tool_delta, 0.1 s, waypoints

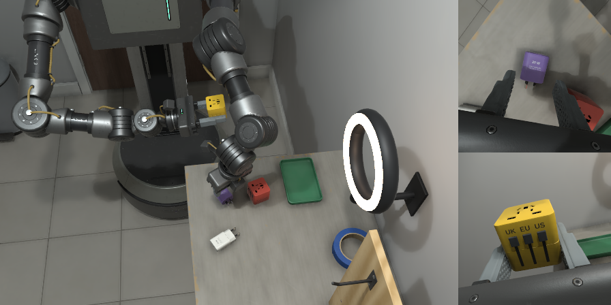R -25 979 841, 99 -11 12, 12 0 -99, 49. L -11 1074 648, -12 98 17, 81 0 58, 48. Camera 1948, 0 82 58, 100 0 0

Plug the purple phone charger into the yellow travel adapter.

R500500501500499499490 L497500514501500498500
